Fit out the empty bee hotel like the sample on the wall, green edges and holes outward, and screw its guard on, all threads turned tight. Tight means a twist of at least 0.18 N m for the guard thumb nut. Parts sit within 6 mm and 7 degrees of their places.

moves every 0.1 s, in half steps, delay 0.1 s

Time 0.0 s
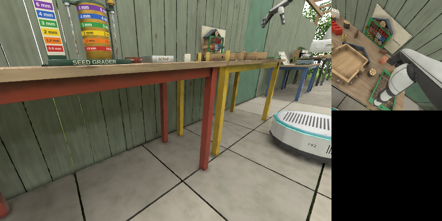C520 R769421639500600499432500573136t521485675i530648677m506649678r482650673l460647646e838339526

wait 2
Ri501500500m501500500r500485502l500497502
Ri503500500m502500500r501441491l502469509
Rm503500500r502416458l509424494
Ri503501500r503429424l511414454
Rr501468434l507445436
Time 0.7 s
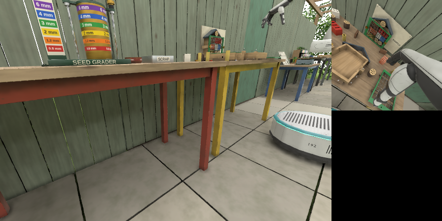C520 R769421639500600499432500573136t521485675i533648677m508649678r484573647l466588650e838339526

Rr501494465l501486451
Rl500502478
Rr501500497l501501492
B501502500
Ri500501500l501500498 B502508500
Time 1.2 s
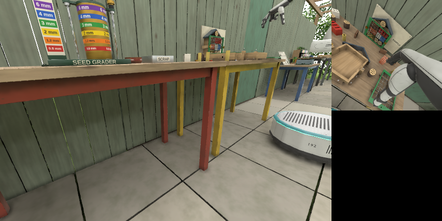C520 R769421639500600499432500573136t521484675i534648677m509649678r486557594l470555587e838339526

B504516500
Rl500500499 B506524500
B508532500
B510539500
B511545500
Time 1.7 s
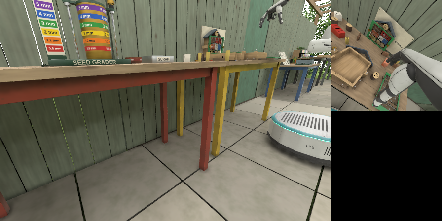C520 R758421633499600499432500573136t521484675i534649677m509649678r486557594l470555585e829339521

R498500499 B513551500
B514556500
B515561500
B516563501
B517566501
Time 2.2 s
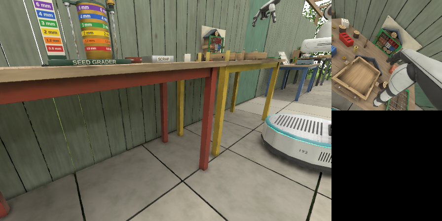C520 R731421618499600499432500573136t521484675i534649677m509649678r486557594l470555585e803339507

B518568500
B517569500
B517569500
B517567500
B517564500
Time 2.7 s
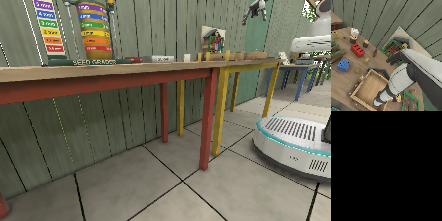C520 R697421599500600499432500573136t521484675i534649677m509649678r486557594l470555585e770339489

B516562500
B515558500
B513553500
B512548500
B510541500
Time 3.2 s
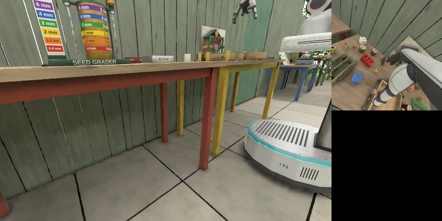C520 R668421584500600499432500573136t521484675i534649677m509649678r486557594l470555585e740339473

B509536500
B507528500
B505520500
B503512500
hold
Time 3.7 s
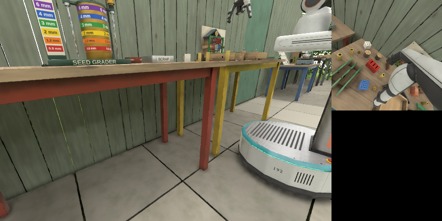C520 R654421576500600499432500573136t521484675i534649677m509649678r486557594l470555585e724339464

hold
R503498500500502500500i500498501 B500500500
R495498494500508500500t500506501i500491501m500494500
R486500488500518500500t500511501i500486501m500488500
R482500485500528500500t500512501i500489500m500488500
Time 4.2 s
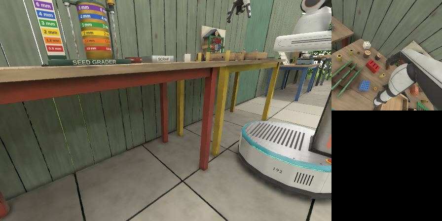C520 R653421575500600499435501576134t521488676i534642679m509646678r486557594l470555585e724339463

R478498482500534500500t500513500i500490499m500488500
R475498480502536501500t500512500i500489500m500488500
R475498480502536501500t500512500i500488500m500488500
R475498480500536500500t500513500i500487500m500488500
R475498480500536500500t500512500i500488500m500488500
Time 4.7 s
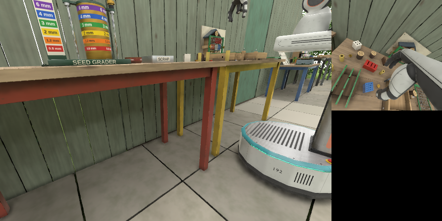C520 R646421570500600499463500593095t522508677i534623678m509625678r486557594l470555585e729340463

R475500480500536500500t500511500i500488500m500488500
R475500480500536500500t500510500i500488500m500488500
R474500482500536500500t500510500i500488500m500488500
R477500481500536500500t500509500i500488500m500488500
R475498480500538500500t500509500i500488500m500488500
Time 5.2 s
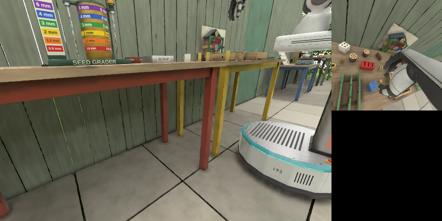C520 R640421565499600500497500600058t521525677i534603678m509606678r486557594l470555585e728339469

R475500480497536500500t500509500i500488500m500488500
R475502480497536500500t500510500i500489500m500488500
R477502481497536500500t500510500i500494500m500495500
R477504481498536499500t500511500i500496500m500495500
R478510479498536499500t500502499i500497499m500498499
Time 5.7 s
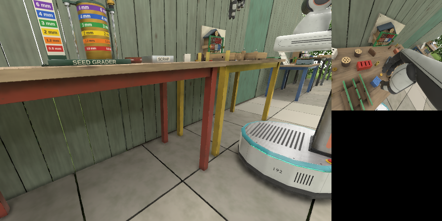C520 R633421559499600501531500595028t522539677i534588678m509590678r486557594l470555585e719338477

R478520479497536500500t501509497i499493498m500491497r500501497l501501497
R478528482497534500500t500503500i500501500m500498500r500501500l501500500
R478540482497532500500t500506499i499498500m500498500r500501500l500500499
R480552483497532500500t501513496i499495498m500496498r500500497l500500497
R482566485497528500500t499499501i500502501m500501501r500500501l500500501
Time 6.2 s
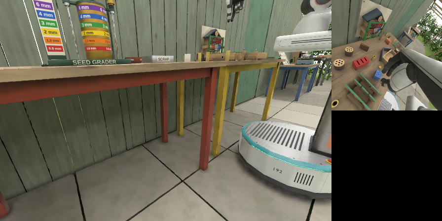C520 R627429554499600501561500580015t522548675i533584677m509585677r486558593l470556584e704339484

R484580484497526500500t500502500i501500500m500499500r500499500l501500500
R488582489500520500500t499492503i501506502m500504502r500500503l501500503
R493580493500514500500
R496580495499508502500l500500501
R498578496499506502500
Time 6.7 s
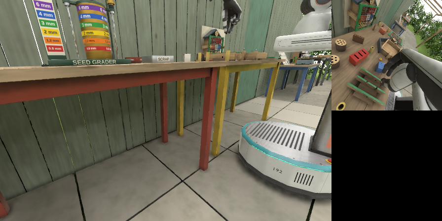C520 R623450551500600500575499566018t521547676i534586678m509586678r486557594l470556585e689343489

R500576497499504502500
R500574497499502502500
R501572498
R503570500
R503560500
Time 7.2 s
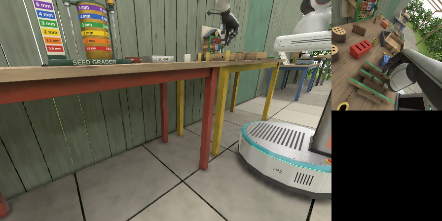C520 R622471550500600500577500563019t521546676i534587678m509586678r486557594l470555585e679347493

R503546500
R503526500
hold
hold
hold
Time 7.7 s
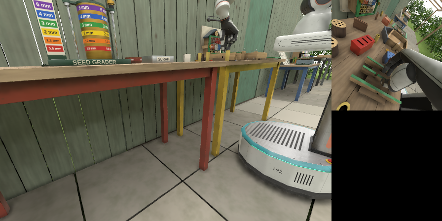C520 R622480550500600500577500563019t521546676i534587678m509586678r486557594l470555585e674350495

hold
hold
hold
R504496501
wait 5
Re507510497
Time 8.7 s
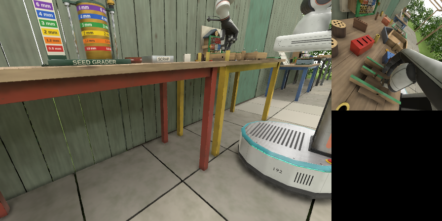C520 R622480550500600500577500563019t521546676i534587678m509586678r486557594l470555585e674350495

R503496500e511516495
R503496500e513518495
Re515520493
Re516526494
Re517528493
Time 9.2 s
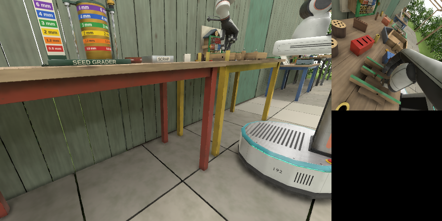C520 R622480550500600500577500564019t521546676i534587678m509586678r486557594l470555585e677354494

Re517530493
R503496500500502500500e517530493
Re517532493
Re516534494
R503500500e516534494
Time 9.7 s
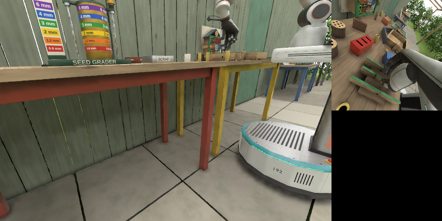C520 R622479550499600500578501563019t521546676i534587678m509586678r486557594l470555585e682362492

Re515534493
Re513532495
Re511528495
R503500500e508524496
Re507520497
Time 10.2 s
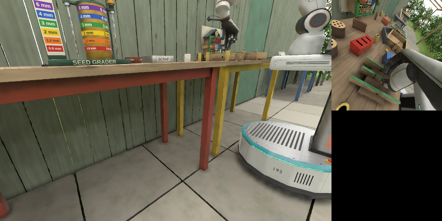C520 R622479550499600500578501563019t521546676i534587678m509586678r486557594l470555585e686370490

R502500501
Re500508500
hold
hold
hold
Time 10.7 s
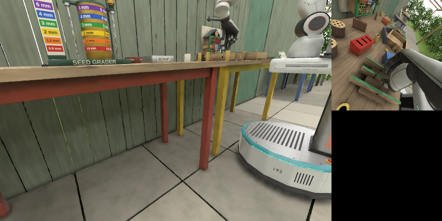C520 R622480550500600500578500563019t521546676i534587678m509586678r486557594l470555585e687373490

hold
R503516495
R505532493498500499500
R503538495
R502532497
R504518498
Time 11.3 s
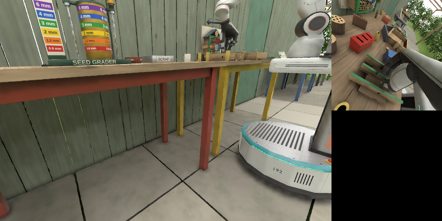C520 R622485549500600499578500563019t521546676i534587678m509586678r486557594l470555585e685374491

R503504500
hold
hold
hold
Rt500505500i500494500m500495500
hold
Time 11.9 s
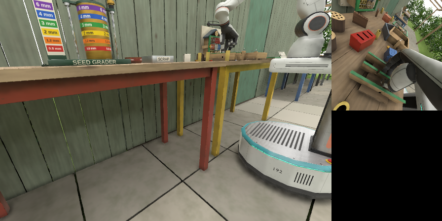C520 R623488549500600499578500563019t521546676i534587678m509586678r486557594l470555585e684374491

Ri500494500m500495500
Rt500504500i500494500m500495500
Ri500494500m500495500
Rt500504500m500495500
Rt500505498i499496498m500498498
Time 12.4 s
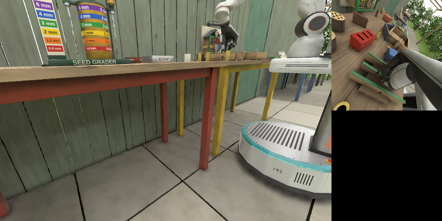C520 R623488549500600499578500563006t522552677i534578679m509579678r486557594l470555585e685374491

Rt502517494i498492496m500494496r500500497l500501497
Rt503527489i497487494m499490494r500500496l501500496
Rt503529489i496485494m499488494r500500496l501501496
R503486500m499487494r500500496l501501496
R503466500r500500496
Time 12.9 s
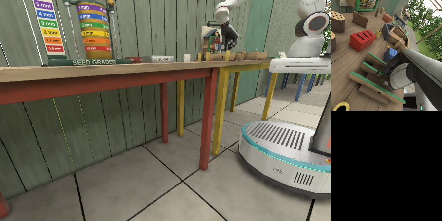C520 R623488549500600499578500563002t522554676i534578678m509578677r486557590l470556581e684374491

R505444503i497484494r500501496l501501497
R513428509t503526490r500501496l500501497
R529422521499500502500
R549422535498500503500r499501496l500501497
R567436547497500505500
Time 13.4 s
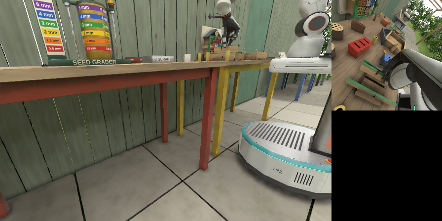C520 R624475550500600499578501563002t521555676i534577678m509578678r486558585l470558576e692372489

R579450558495500507500r499501497l500501497
R584464564494502505500
R585474563495502504500r500502498
R586482566497502505500
R589488565497502505500
